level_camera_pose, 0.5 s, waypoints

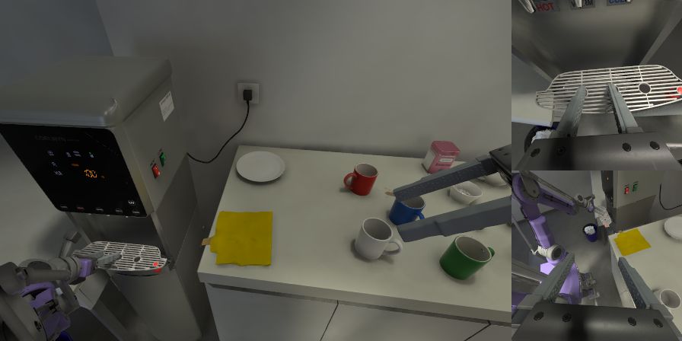R 187 235 209, -74 65 17, 40 23 88, 80. L -442 675 421, 8 71 70, 99 -1 -10, 41. Camera 854, 0 64 77, 100 0 0
R547559302426565517540523588080 L389669355508571570599499490041

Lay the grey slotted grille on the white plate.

L428642344515570569598498481038
